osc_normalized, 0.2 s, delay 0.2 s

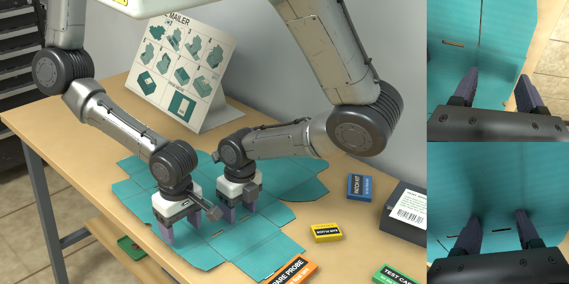R 170 -97 15, 0 0 -100, 100 0 0, 54. L 16 -83 40, 5 0 -100, -100 -1 -5, 60. Base. Camera -448 -766 773, 53 66 -53, 77 -63 0

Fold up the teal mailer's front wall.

[0.000, 0.000, 0.000, 0.000, 0.000, 0.000, -0.16, 0.006, 0.116, -0.028, 0.000, -0.076, 0.000, -0.27, 0.000, 0.000, 0.000]
